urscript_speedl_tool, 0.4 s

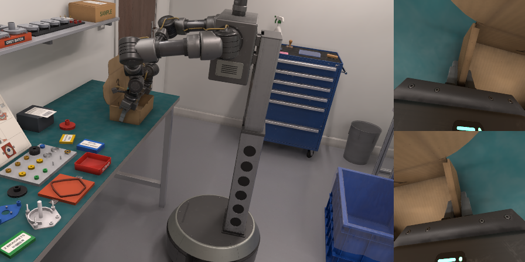R -258 765 1870, -34 94 6, 17 0 98, 10. L -296 770 1643, -31 95 5, 17 0 99, 9. Base. Camera 791, 5 44 90, 99 -11 0

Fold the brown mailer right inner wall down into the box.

speedl(in_tool([-0.008, 0.001, 0.024, 0.00, -0.01, 0.01]), a=5) # right
rq_move(224) # right
speedl(in_tool([-0.007, 0.000, 0.019, 0.00, 0.00, 0.00]), a=5) # left
rq_move(224) # left
set_base([0.000, 0.000, 0.000])
